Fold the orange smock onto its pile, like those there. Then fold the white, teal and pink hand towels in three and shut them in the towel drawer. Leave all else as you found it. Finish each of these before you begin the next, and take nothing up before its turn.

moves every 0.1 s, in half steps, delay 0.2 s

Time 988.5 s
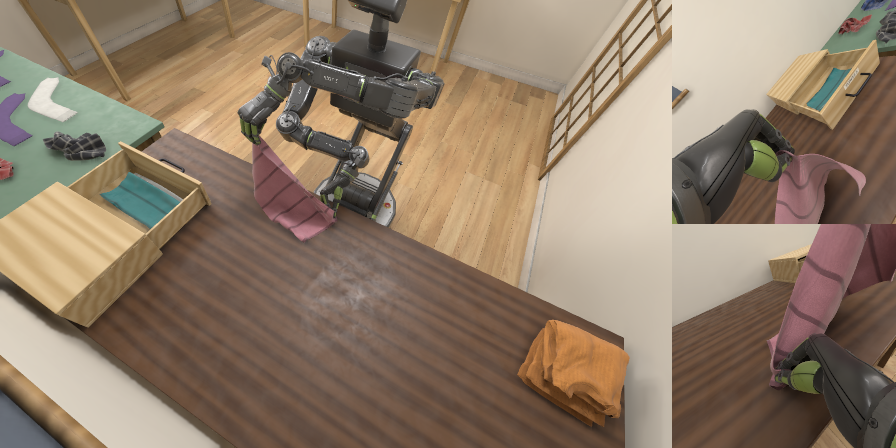C556 R509710403507564424400500491000t516546625i522554627m504547625r488547622l472549610e469681483 L448648427485598489580518557000t514460621i521453624m504455625r487454622l473452609e550616435

hold
R502498501
Rt505542475i496473487m501490494l500501500
Rt502525487i498485493m500500497r499507500l498507501
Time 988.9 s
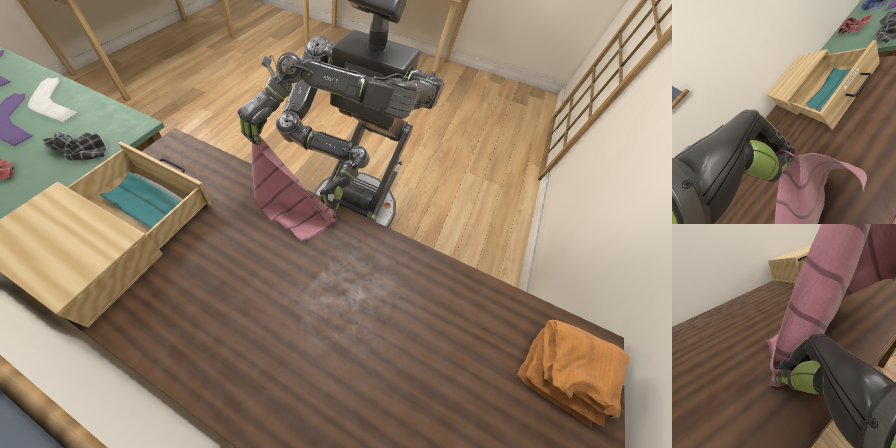C556 R509710403507564424400500491000t516546625i522554627m504547625r488547622l472549610e469681483 L448648427485598489580518557000t514460621i521453624m504455625r487454622l473452609e550616435

Rt500497498i500504499m500513501r499518502l499517501
Rt499479500i500514499m500518501r500518500l500517500
Rt499476500i499518500m501516501l501517499
Rt499478499i498514498m501516500r501508498l501508499
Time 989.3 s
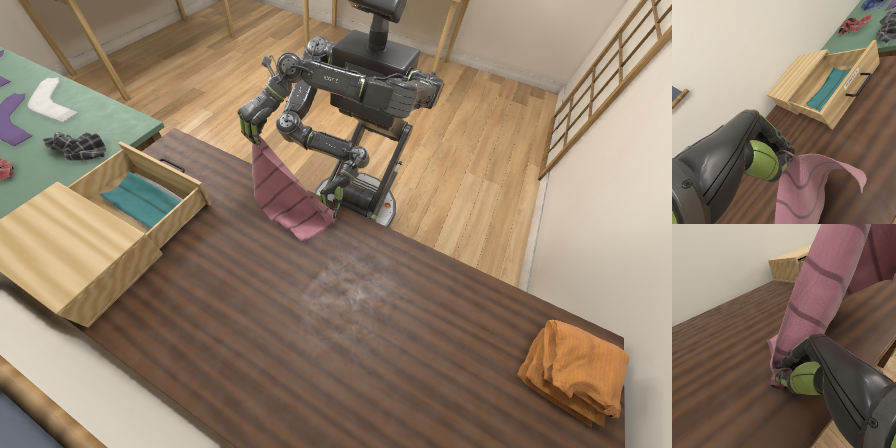C556 R509710403507564424400500491000t516545624i522557626m504553624r487558623l471559611e469681483 L448648427485598489580518557000t514460621i521453624m504455625r487454622l473452609e550616435

Rt500491499i499505499m500508500l500505499
Rt500499500i500499499m500504500
Rm500499501l500501500
hold
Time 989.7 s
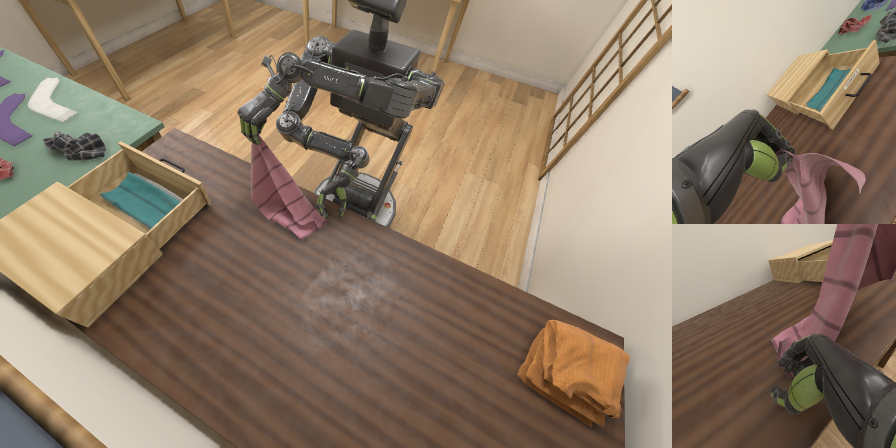C556 R509710403507564424400500491033t515522623i521571625m504570625r488569621l472571609e469681483 L448648427485598490580518557000t514460621i521453624m504455625r487454622l473452609e550616435

hold
hold
hold
hold
